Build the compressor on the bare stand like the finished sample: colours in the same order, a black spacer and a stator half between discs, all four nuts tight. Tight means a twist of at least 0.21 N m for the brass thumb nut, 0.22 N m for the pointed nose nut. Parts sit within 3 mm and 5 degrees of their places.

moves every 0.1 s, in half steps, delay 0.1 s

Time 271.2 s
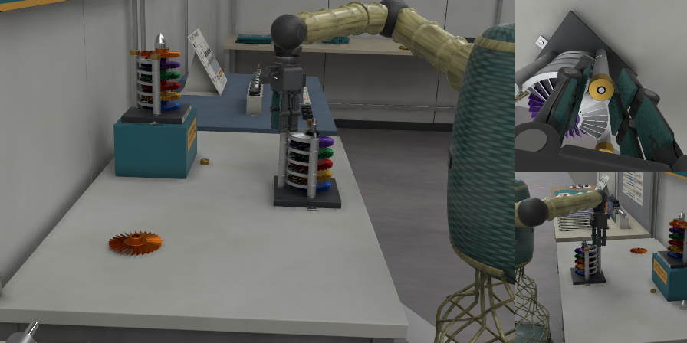C517 R521594659500600500460500592031e602533747

R500500497500580500500
R500500497500600500500e503486497
R500500497500606500500
R500500497501606501500e501490499
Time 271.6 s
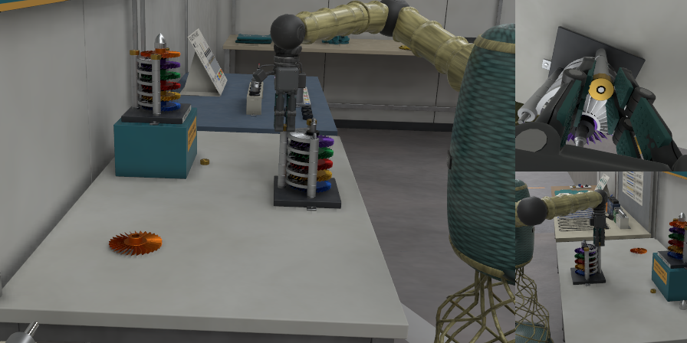C517 R521594659500600500498500600025e603531746

R501500496501604501500
R500500497500604500500e501488496
R500500497500604500500
R500500497500606500500e501488496
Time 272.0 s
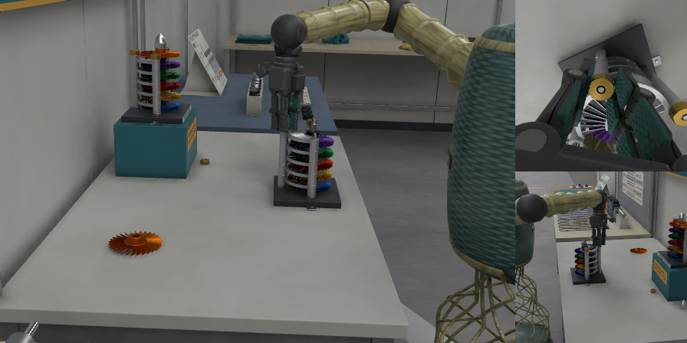C517 R521594659500600500576500565025e603529746

R500500497500606500500
R500500497501606501500e501484496
R500500497501606501500
R500500497500604500500e501488496
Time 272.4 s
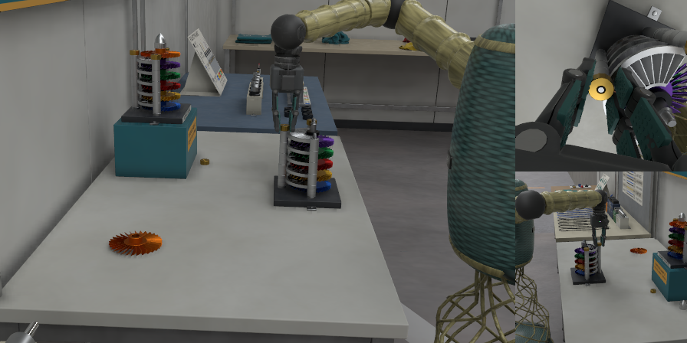C517 R521594659500600500600500493025e604526745

R500500497500604500500
R500500497500604500500e501486496
R500500497501604501500
R500500497501604501500e501484496
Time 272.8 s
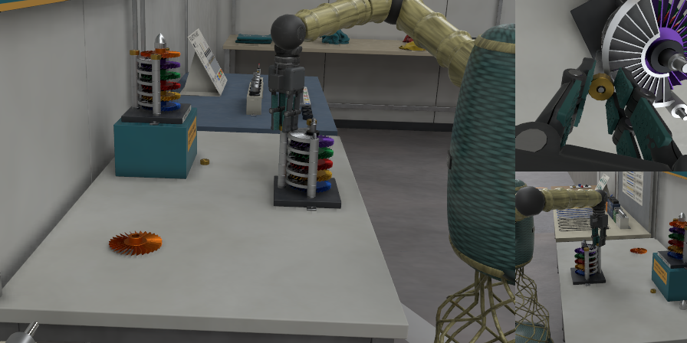C517 R521594659500600500573500431025e604522744

R500500497501604501500
R500500497501604501500e501484493
R500500497501602501500
R500500497500588500500e501484493
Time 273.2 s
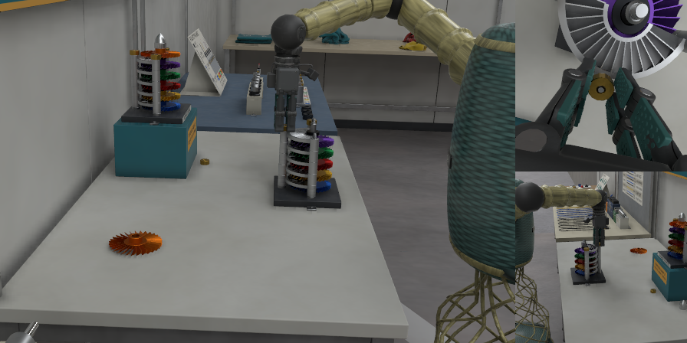C517 R521594659500600500493500400025e605519743

R500500497500570500500
R500500497500560500500e500486494
R501500499500558500500e500494497
R501500499500546500500
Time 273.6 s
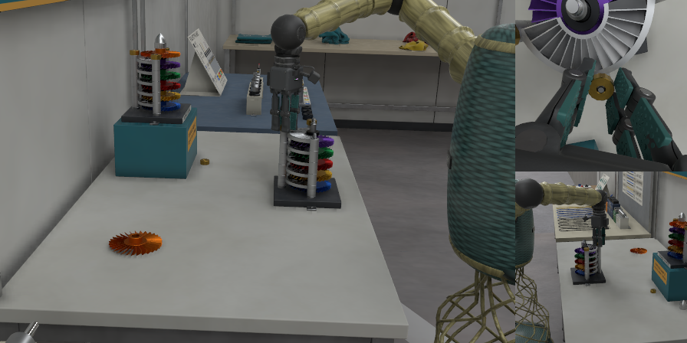C517 R521594659500600500441500420025e605515741

R501500499500530500500
R501500499500498500500
hold
R501500499500494500500
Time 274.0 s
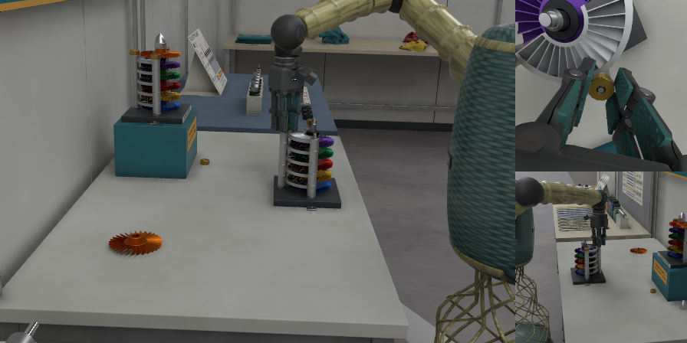C517 R521594659500600500426500433025e606514741

hold
hold
R501500499500516500500
R501500499500534500500e501496499
R501500499500544500500
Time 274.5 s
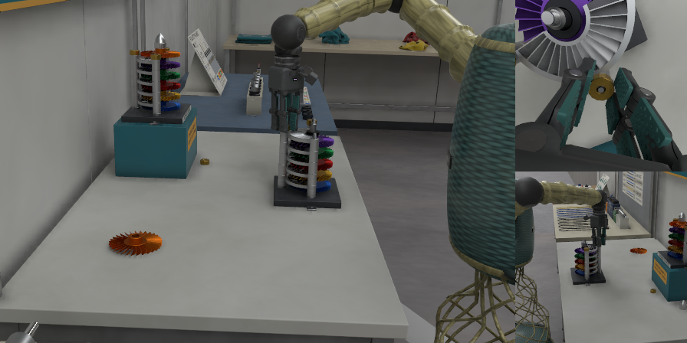C517 R521594659500600500424500435025e606514741

R501500499500542500500
R501500499500528500500
hold
hold
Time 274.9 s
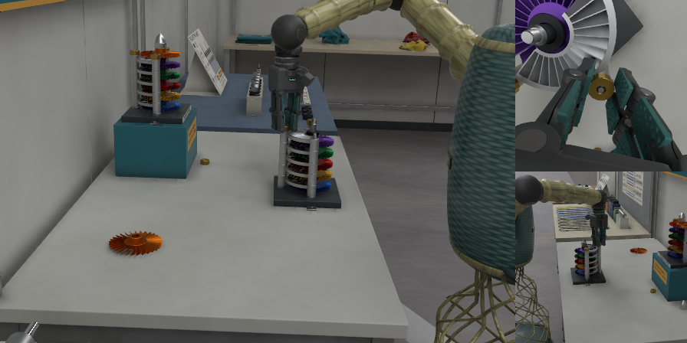C517 R521594659500600500410499456025e606512740

R501498499500502500516
hold
hold
hold
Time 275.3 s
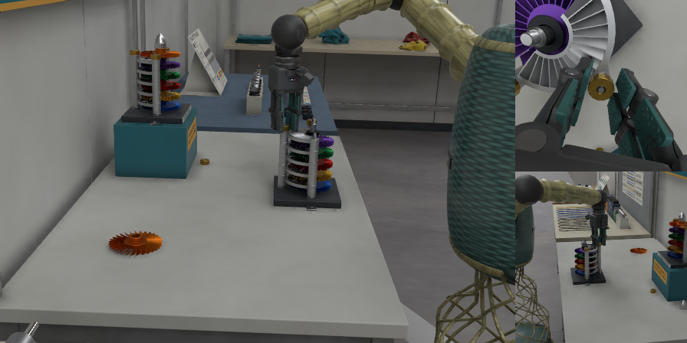C517 R521594659500600500409499457038e606512740

hold
hold
R497474503e503498500
R492452509501496499500e507492498
R473454530503488500500e506496500
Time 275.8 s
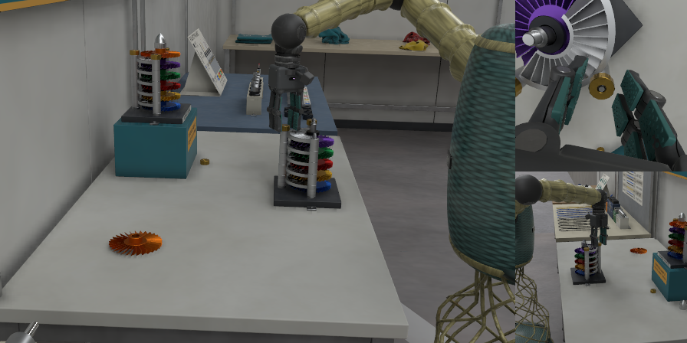C517 R521592659500600500409500458041e607512740

R453472552504478501500e502506504
R441508568504472501500e493520507
R440538572503472503500
R440552572504472504500
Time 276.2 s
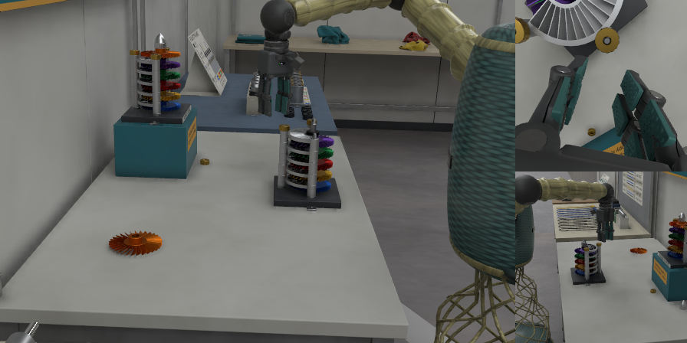C517 R513587669499600502416500445041e607513741

R441552571504472504503
R440552569504472504500e483532506
R440552569506470505500e483532506
R441554571506470505500e483532506
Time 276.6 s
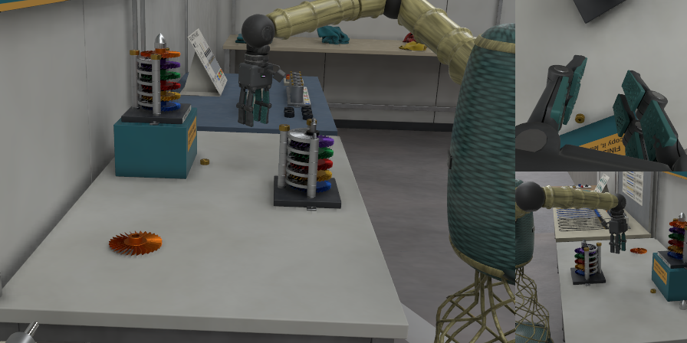C517 R500598685497600503430500429044e603520743

R441552571503472506500e480532504
R441552571503472506500e482530502
R441552571505472507500e480530501
R441552571505472507500e479528500
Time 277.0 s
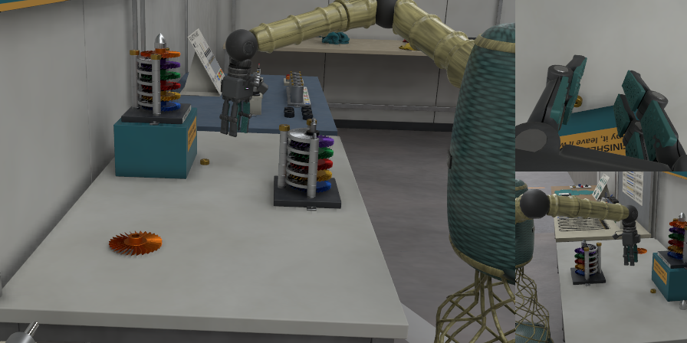C517 R487609701493600504447500415044e599526743

R440554569503472506500e474532498
R446562562503474506500
R457568550502478507500
R475562531502486504500
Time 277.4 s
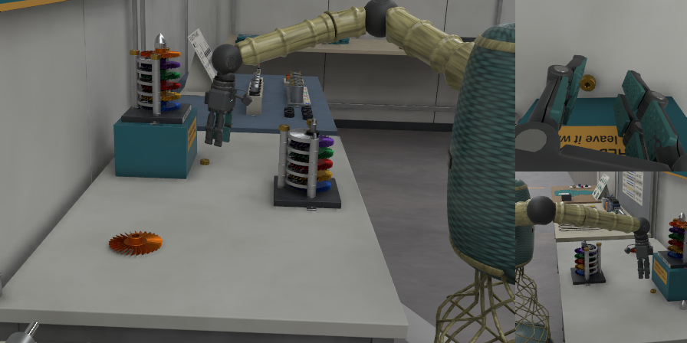C517 R475621716489599504465500406044e593533743

R489548512
R497526500
hold
R501500499
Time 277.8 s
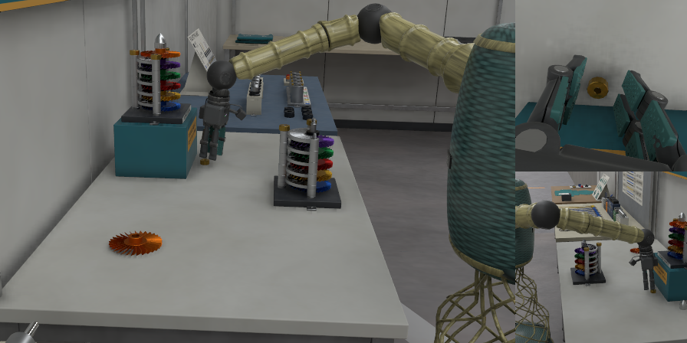C517 R471632720487599504471500404044e590537742

hold
hold
R501510499e500512503
R501518499
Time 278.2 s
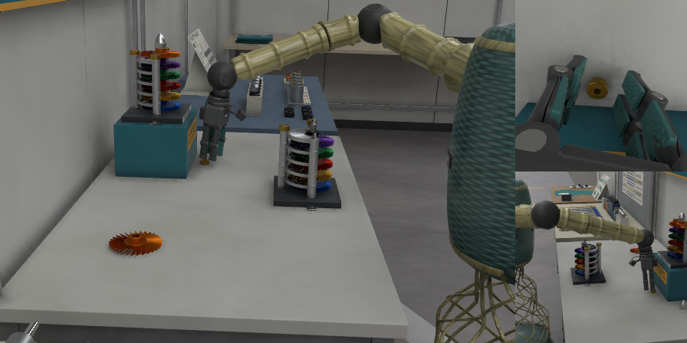C517 R471632720487599504470500404044e590537742

R500522500
R499516499
R500510497
R501502499
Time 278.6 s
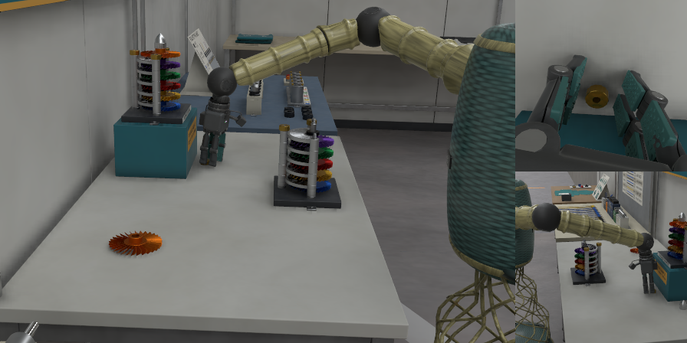C517 R471636720487599504470500404044e589539742

hold
R501498499499500501460
R500498497499500501460
R499498499500500500460
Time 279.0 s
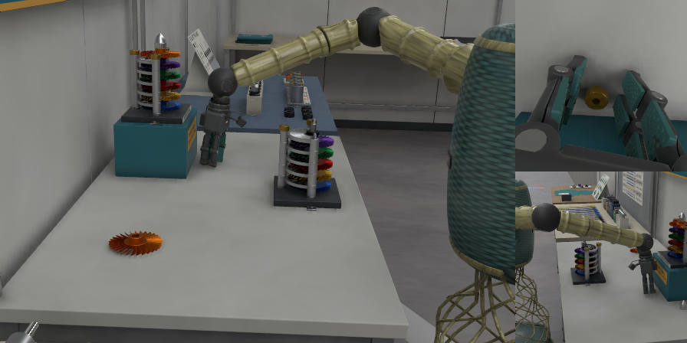C517 R471637721487599504470500404043e589540742

R499500499501500499472
R501500499
hold
hold
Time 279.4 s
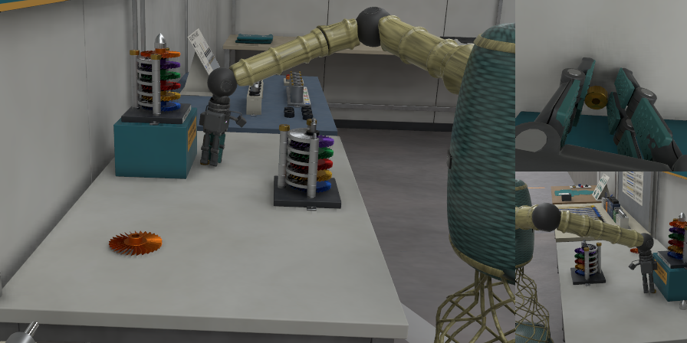C517 R471637720487599504470500405027e589539742

hold
R504476496500494500500
R512454487500486500500
R533438470500468500500e539488517
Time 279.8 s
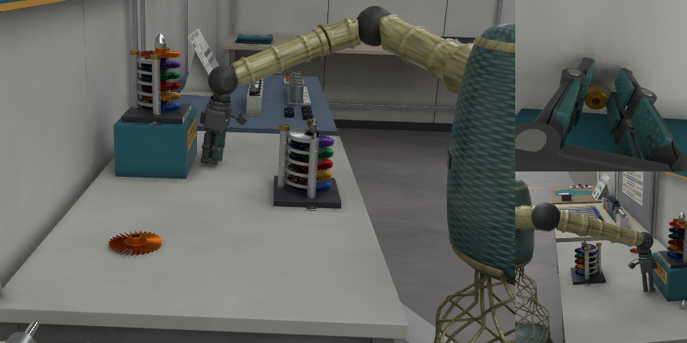C517 R472635720487599504472500404027e590539743

R550436454500448500500
R561438445500434500500
R562440440499430499500
R562442438499428499500e545498516
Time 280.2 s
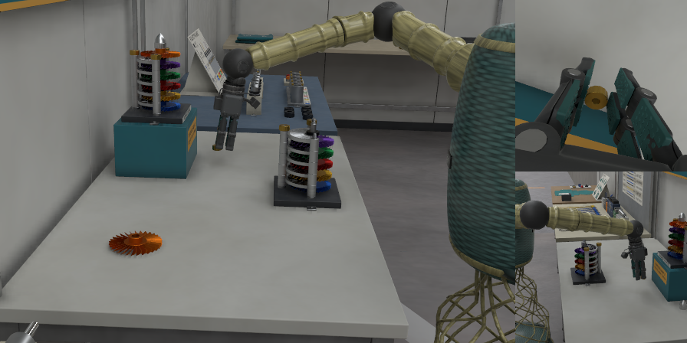C517 R483620710485599499514501401027e601535747

R562442438500428497500e540502515
R562444438500426497500
R559442435499426499500
R556440432499426499500
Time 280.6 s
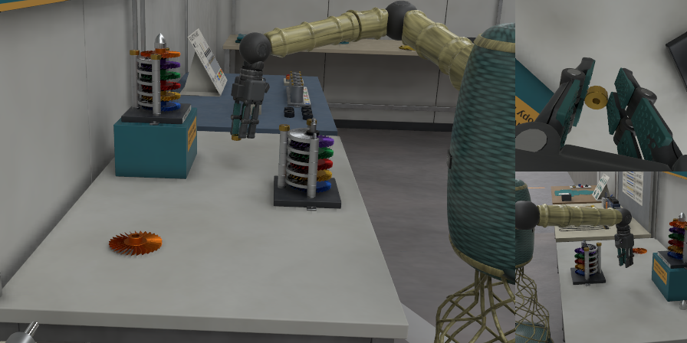C517 R496608697488599492563501422027e610535750

R556440429500426497500e514490502
R556442429500426497500e504492498
R553442429500428497500
R552442428499428499500
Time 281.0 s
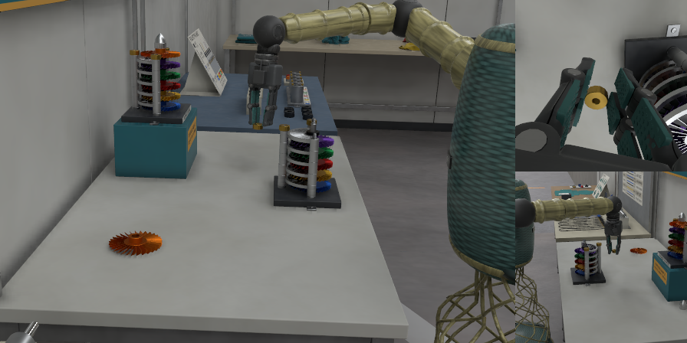C517 R508596682494599488594501467027e614532750

R553444427497428497500
R552444425500430497500e484476488
R550444427500430497500e480476487
R550448424500430497500e474476484
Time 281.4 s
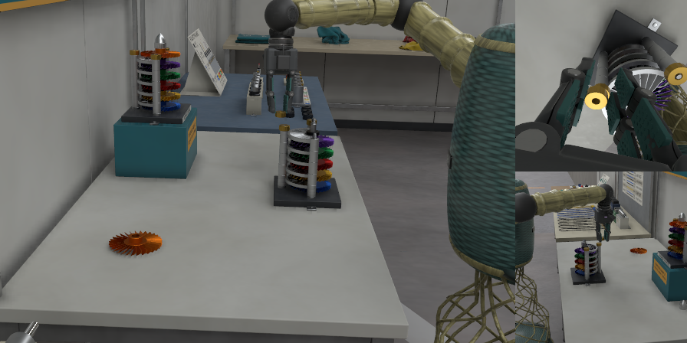C517 R519583666502599487598501519027e613527748

R551460422499432499500
R545496430499438499500
R535534443500450497500
R522550466500470497500
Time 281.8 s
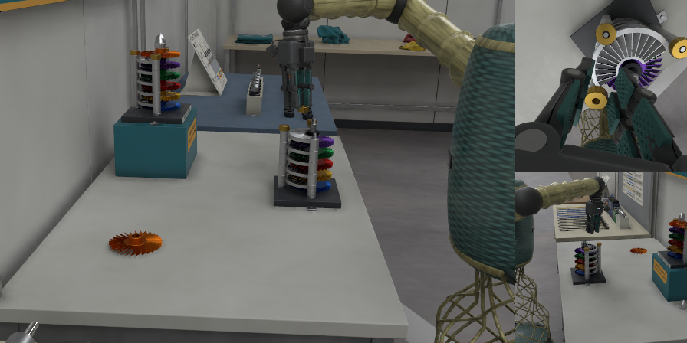C517 R528578652507599489581501558027e607523745

R509546487
R503524497497498500500
hold
R499500499
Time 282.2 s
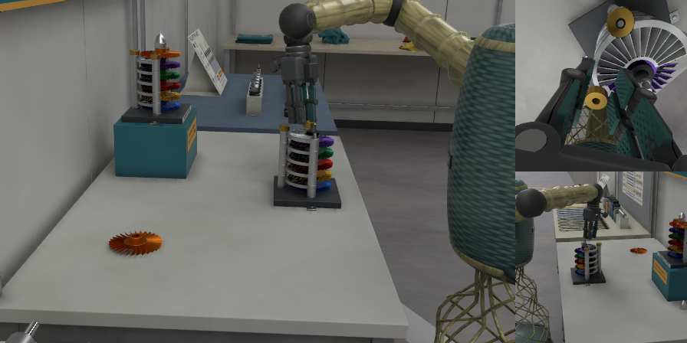C517 R531587648510599490573500569027e604524744

hold
hold
hold
R508502491e497506500
R515504484
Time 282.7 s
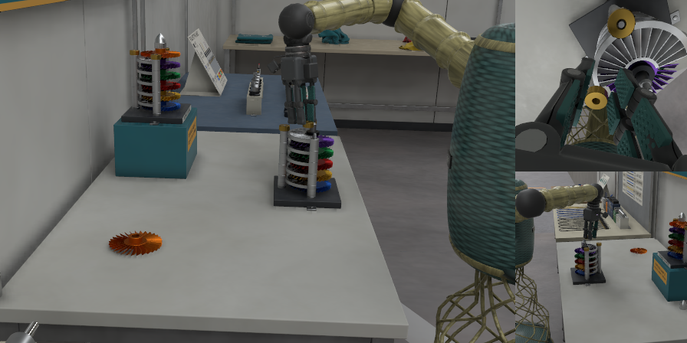C517 R531587648510599490572500569027e604524745

R516506482
R515506484
R512512487
R507514493
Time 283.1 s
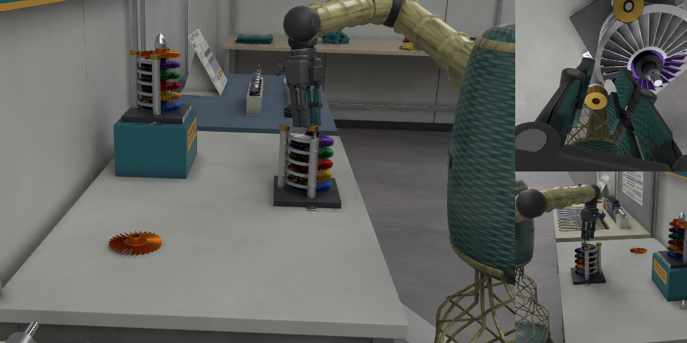C517 R534588645510599490573500569027e603525744

R503516497
R501516499
R501510499
hold
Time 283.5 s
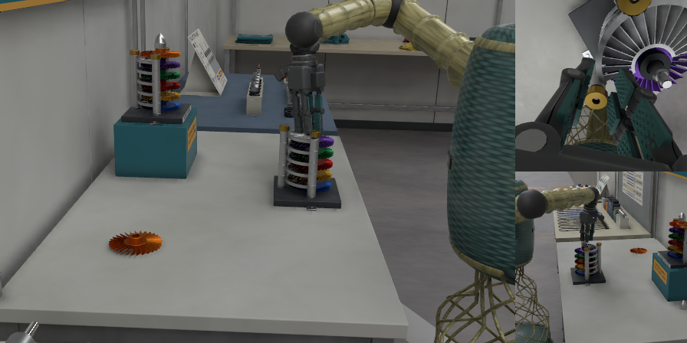C517 R535591644509599490573500569027e603526744

hold
R501500499
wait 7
R501500499500500500510
hold
hold
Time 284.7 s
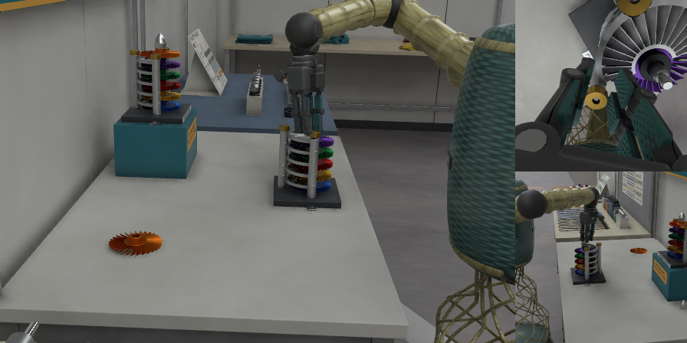C517 R535592644509599489573500569027e603526744

hold
R500500497501500501500
R505502494504500504500
R509502490507500507500
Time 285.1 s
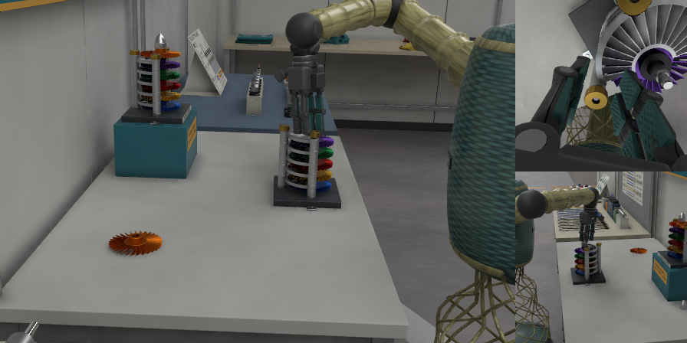C517 R535592644509599490573501569037e603526744

R513502485510500509500
R513500485510500509500
R512500487509500508500
R509500490507500507500
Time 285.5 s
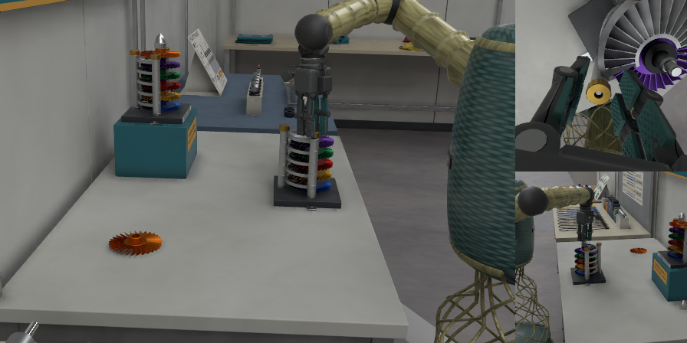C517 R538592641503600496573500569037e601522743

hold
hold
R500500500500500500477
hold
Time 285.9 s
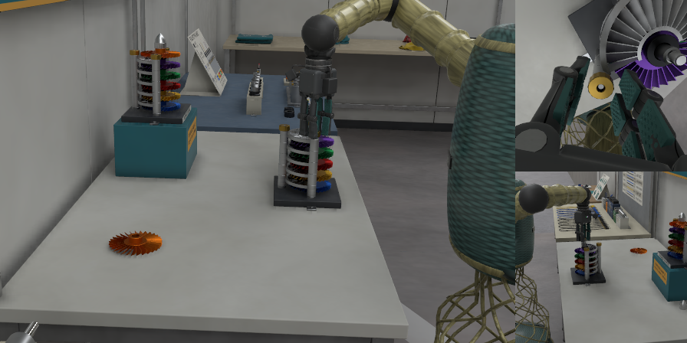C517 R539593640500600500573500569037e601521742

hold
hold
hold
hold
R501500499500514500500
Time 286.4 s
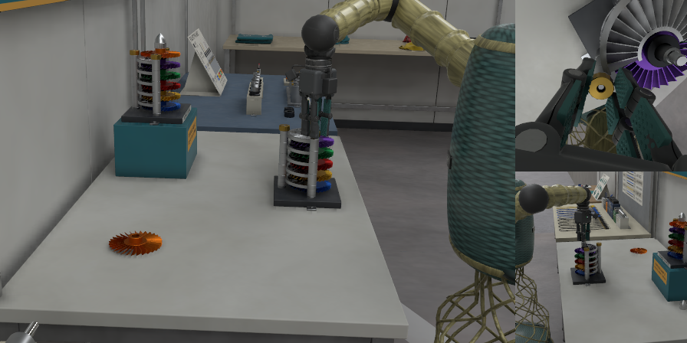C517 R539593640500600500573500569025e601521742

R501502499500532500500
R501502499500562500500e500492494
R500502500500590500500
R500502500500602500500e504482493
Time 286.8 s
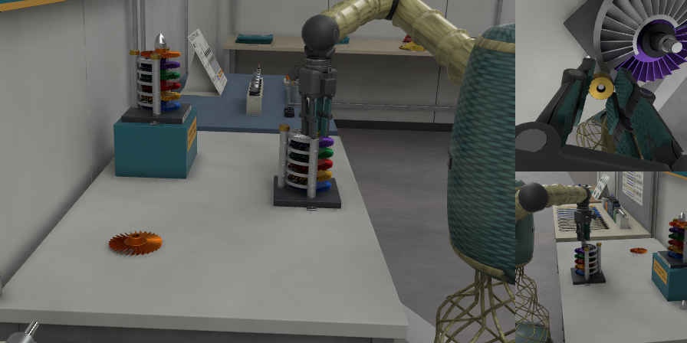C517 R539593640500600500587500548025e601519741

R500502500503604500500
R500502500503606500500e503480494
R500502500501606501500
R500502500500604500500e505478491
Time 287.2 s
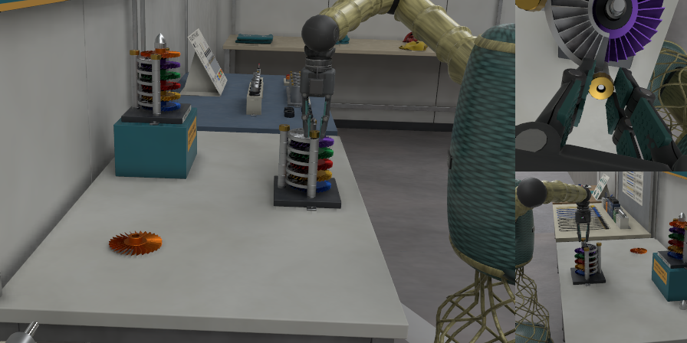C517 R539593640500600500596500473025e602515740

R501502501501604501500
R501502501501604501500e505476488
R501502501501604499500
R501502501501604499500e504474487
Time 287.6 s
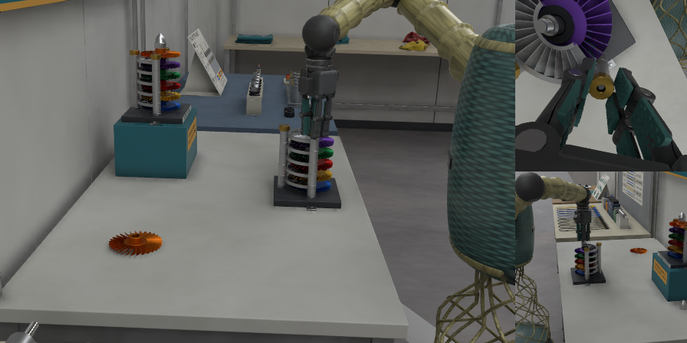C517 R539593640500600500549500413025e603510738

R501502501503606500500
R501502501503606500500e505470486
R501502501503604500500
R501502501503604500500e503468484
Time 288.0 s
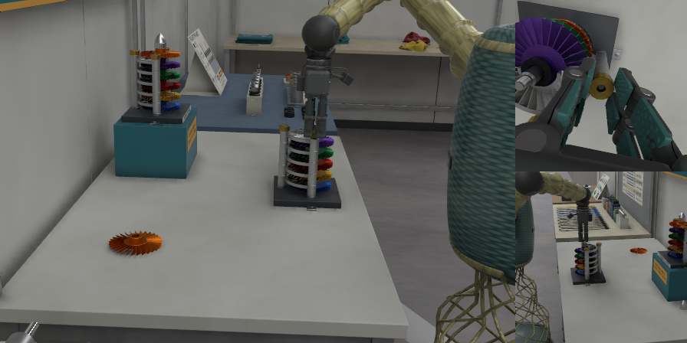C517 R539593640500600499482499402025e605504735

R501502501503604500500
R501502501501604499500e506464478
R501502501501604499500e506464478
R501502501503602500500e506462476
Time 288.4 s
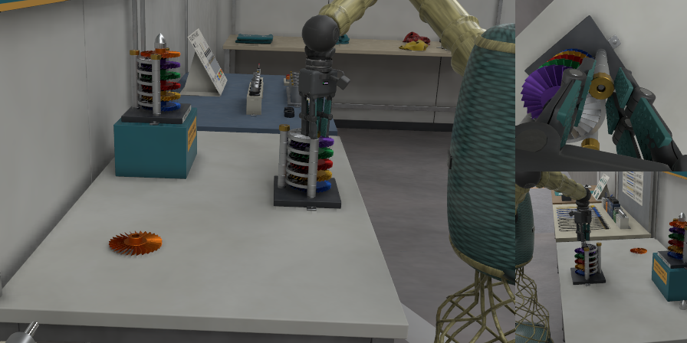C517 R539593640500600499413499451025e606496731

R500502503503590500500
R500502503501570499500e503470479
R500502503501538499500
hold
